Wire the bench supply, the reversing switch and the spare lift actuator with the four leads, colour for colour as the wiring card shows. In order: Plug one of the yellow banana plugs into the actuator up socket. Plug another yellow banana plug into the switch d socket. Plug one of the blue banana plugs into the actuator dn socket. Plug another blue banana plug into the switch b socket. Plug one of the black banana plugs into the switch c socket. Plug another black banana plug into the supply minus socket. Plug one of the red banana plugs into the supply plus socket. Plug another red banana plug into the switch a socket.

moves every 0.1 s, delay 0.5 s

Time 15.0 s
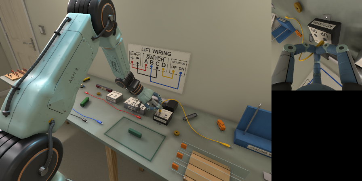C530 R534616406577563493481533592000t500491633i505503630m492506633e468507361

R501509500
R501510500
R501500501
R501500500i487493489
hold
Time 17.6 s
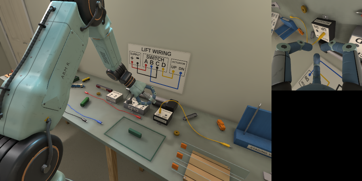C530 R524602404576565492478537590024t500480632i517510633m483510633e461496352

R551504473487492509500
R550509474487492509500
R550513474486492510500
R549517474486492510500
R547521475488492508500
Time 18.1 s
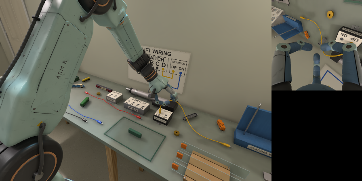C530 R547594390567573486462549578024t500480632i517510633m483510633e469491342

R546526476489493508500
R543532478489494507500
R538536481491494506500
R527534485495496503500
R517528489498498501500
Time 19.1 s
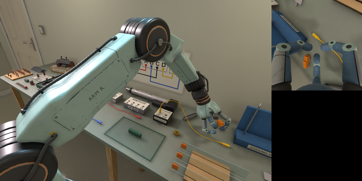C530 R594620366550580468432559543024t500480632i517510633m483510633e504520345

R506505495500499500500
R512511490500498500500
R514517489500497500500
R513520491
R508519494
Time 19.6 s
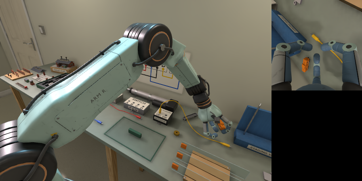C530 R595621365551580468432560543024t500480632i517510633m483510633e505521345

R505514497500499499500
R502509498
R500506499
hold
hold
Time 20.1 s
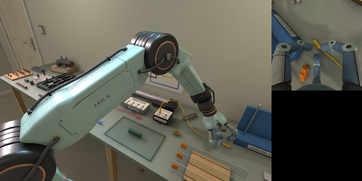C530 R601630361551580469431560541024t500480632i517510633m483510633e510527343

Rt500505500i496498500m504499500
R500502500
Rt500505500i495498500m504499500
R500502500t500504500i495498500m504499500
Rt500504500i495498500m504499500
Rt500504500i495498500m504499500
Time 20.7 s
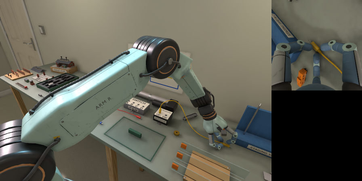C530 R602632361552580470431560540023t500480632i517509632m483509632e510528344

Rt500504500i495498500m504499500
Rt500499501i499500500m504499501
Rt500502499i496497497m504499498
Rt500503498i495497495m505498496
Rt500504498i494497496
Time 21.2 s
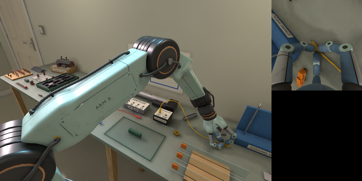C530 R602632361552580470431560540011t500487632i511506633m487506632e510528344

hold
R500502500i493497496m506497496
Rt500502500i492496495m507497495
R500503500
Rt500503499i491496493m508496494
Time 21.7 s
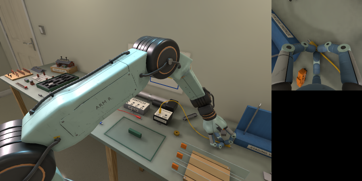C530 R602632361552580470431561540006t500489632i509505633m490505633e510528344

R501502500500500501500i490495492m509496493
R501499500
R500494500t500504499i489495491m510495492
R500487500t500504499i488495490m512495491
R500482500t500505497i489495491m511495492
R500477500t500505497i488494491m512495492
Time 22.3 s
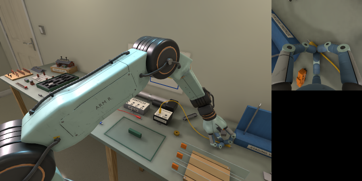C530 R602632361552580470431561540005t500490631i509504633m490505633e510529344

R500475500t500506497i487494490m512494491
R500477500m513494491
R500481500i487493489
R500489500
hold
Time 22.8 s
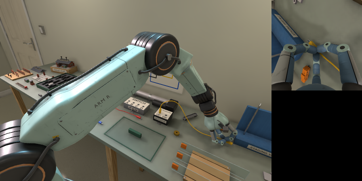C530 R602625361552580470431560540002t500493630i508503633m490504632e509524342

hold
R493487501501501501500
R484473502503501503500
R473463503508503507500t500507496i485492488m514494489
R464460505512505511500
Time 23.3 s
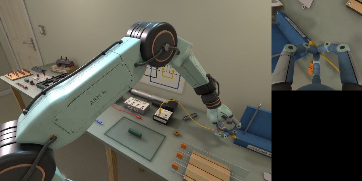C530 R602617361552580470431560540001t500493630i508504633m491504633e507520341

R458461508515506514500t500508495i484492486m515493487
R454465511516506516500t500509494i482490484m517492485
R452471515517507517500t500510493i481490483m518491484
R450475518518508518500
R450481521519507519500
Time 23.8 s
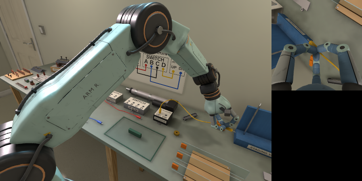C530 R593605362545586475428552547001t500493630i508504633m491504633e501511338

R450486524520507519500
R450491527520508520500
R451496529520508520500
R453503532520507519500
R455508534519507518500
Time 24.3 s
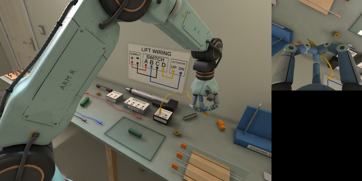C530 R567589369516599499426513566001t500494630i508504633m491504633e489494329

R457513536518507518500
R461518538517507517500
R465524539516506515500
R468528540514505513500
R473533540510504510500
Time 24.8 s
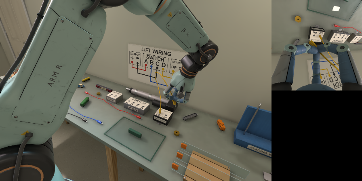C530 R536587386481591536441460570001t500494630i508504633m491504633e482488325

R478536538506503506500
R484533532503501503500
R490526522
R495516511
R498506504
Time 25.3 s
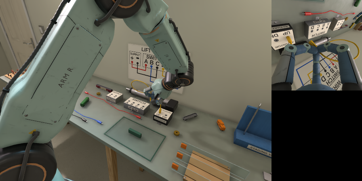C530 R517600407464572560463430561001t500494630i508504633m491504633e486495333

hold
R500500500
hold
R501501500
R501503500501500501500
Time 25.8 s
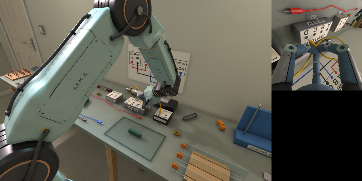C530 R511611418463569562465428560001t500494630i508504633m491504633e489502341

R501505501
R502505502501500502500
R501504502
R500504502
R500503503
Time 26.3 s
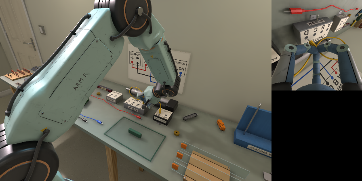C530 R511611418462569562466427559001t500494630i508504633m491504633e490503342

R500502503
R501502503
R501502503
R500503501
R500503499
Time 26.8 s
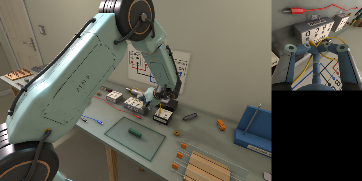C530 R512614419461568563467426559001t500494630i508504633m491504633e492505343

R500504498
R500505499
R500507500
R500507500
R500507500t500509494
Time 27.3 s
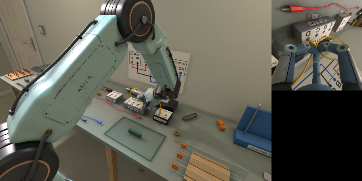C530 R512615420461568563467426559000t500494630i508504633m491504633e492506344

R499507500
R500508501
R500509501
R500509501
R500509501
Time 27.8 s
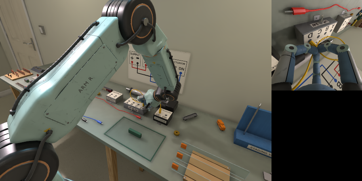C530 R512617419461567563467426559000t500495629i508505633m491504633e493507344

R500511501
R500500501
hold
hold
hold
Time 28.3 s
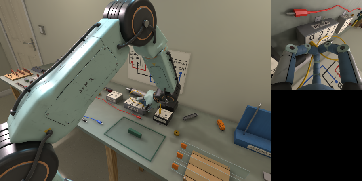C530 R512618419461567563467426558001t500496629i508506633m491505633e494508345

hold
hold
hold
R500500500
R500498500
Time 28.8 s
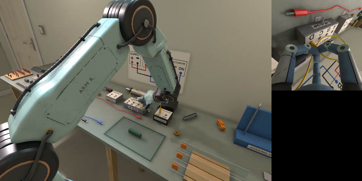C530 R512618419461568563467426559000t500496629i508505633m491505633e493508345

R500497500
R500496500t500503497i487492488m513494489
R501496499t500493501i499500496m501501496
R502494496t500486503i508505499m493506499
R505491492i510507500m491507500
R509487485i509506501
R510484479
R506481475498501500500t500499500i501501500m499501500
R497480475494501500500
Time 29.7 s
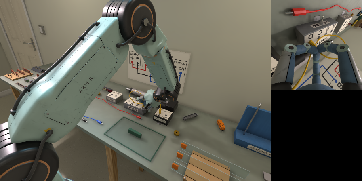C530 R512617419461568563467426559003t500491630i509504632m491504632e493507344

R476480479488497501500
R456483484481492501500
R444489492474488499500
R441494498470485496500
R439497502468484490500
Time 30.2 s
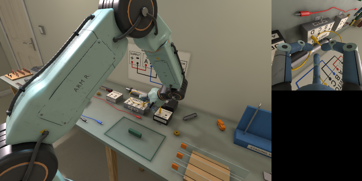C530 R516608409462569562467428561024t500480633i518510633m483510633e490499336

R440500504468484484500
R440503505471483478500
R442507505475484473500
R442511505480484469500
R443515504485483467500
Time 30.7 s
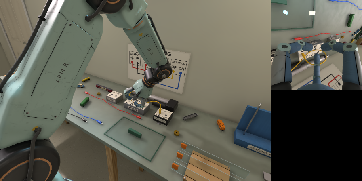C530 R493602402458587527455455577024t500480633i517510632m483510632e475490336

R446523502490482467500
R453531500493483470500
R470534497493488480500
R488530496494495490500
R499518497
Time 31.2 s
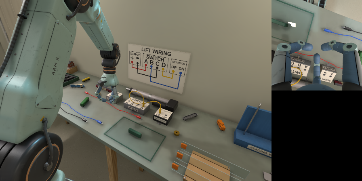C530 R459606401510595472427526563024t500480633i517510632m483510632e447493352

R501506499499500500500
hold
hold
R506505495
R511512491
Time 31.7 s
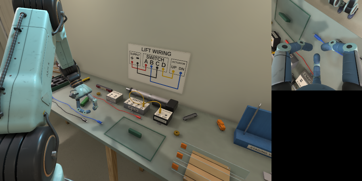C530 R443620400551580468433560543024t500480633i517510632m483510632e430505364

R512517490
R511520491500499500500
R507518494
R504514497
R502509499
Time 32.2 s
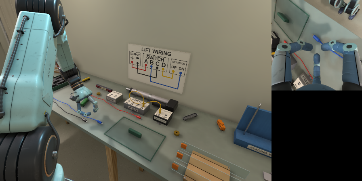C530 R445622399551580467433561543024t500480633i517510632m483510632e430506365

R501506500
hold
hold
Rm499501501
R500502500t500505500i496498500m503499501
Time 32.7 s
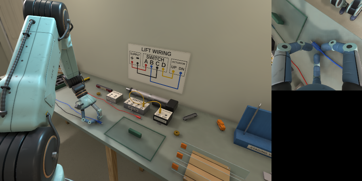C530 R450632395551580468432561542024t500480633i517510632m483510632e432510368

R500502500500500500500
Rt500505500i495498500m504499501
Rt500504500i495498500m505499500
Rt500504500i495498500m505499500
Rt500504500i495498500m505499500
Rt500499500i495498500m505499500
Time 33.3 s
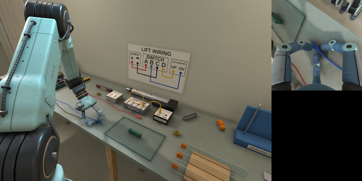C530 R449633395551580468432560542020t500483633i516508632m484508632e432510368

Rt500499500i500501500m505498500
Rt500503498i495498496m505498496
hold
Rt500505498i495498497
R500501499i494497496m505498496
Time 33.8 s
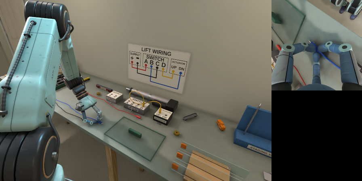C530 R449633395551580469432560542008t500488633i511506633m489506633e432510368

R500502500i493496496m506497496
Ri492496495m508497495
hold
Rt500502500i491496493m509497493
R501500500t500503500i490496492m510497492
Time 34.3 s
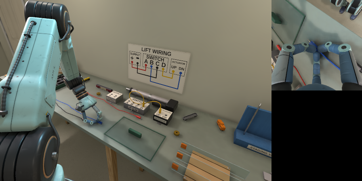C530 R450633395551580468432560542005t500490631i510505633m490505632e432510368

R501496499
R500489499t500504499i490495493m510496493
R500484500t500505498i489495492m511495492
R500480500i488494491
R500476500t500505497i487494490m512494490
R500476500t500505497m513494490
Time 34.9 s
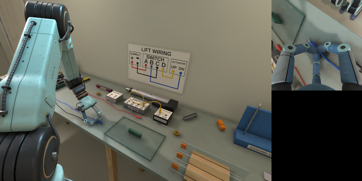C530 R450632395551580468432560542002t500493629i509504632m491504632e432510368

R500479500
R500485500
R500494500
hold
R500500500
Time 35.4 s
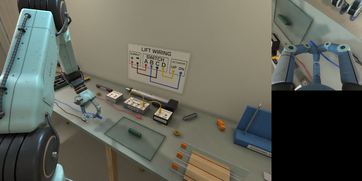C530 R450622395551580469432560542001t500494629i509504633m491504632e433504363

hold
hold
hold
hold
hold
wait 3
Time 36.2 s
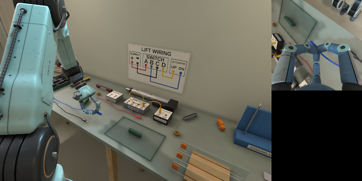C530 R450617395551580468432560542001t500494629i509504633m491504632e434501360

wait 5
R498485497502501503500
R499469493504501508500
R508458486505504515500
R520456481505508522500t500506497i486493489m514493489
R535464482506513525500t500507496i484492487m515492488
R548474484508516527500t500508495i483491485m517491486
R554485489510518526500t500509494i482491484m518491484
R555492492511518524500t500506497i486493489m514493489
R556497494514517523500m513493489
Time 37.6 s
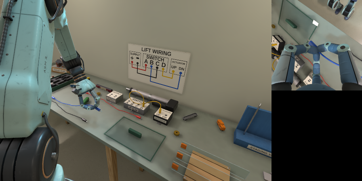C530 R451604391536589471425546548001t500494629i509504633m491504632e443487343

R558501496519516521500i485493488m514493489
R559504497523515518500t500508495i483492486m516492487
R560506499525514515500t500509494i482491484m517491485
R559509501526513510500t500510494i481490483m518490484
R559512502527512506500
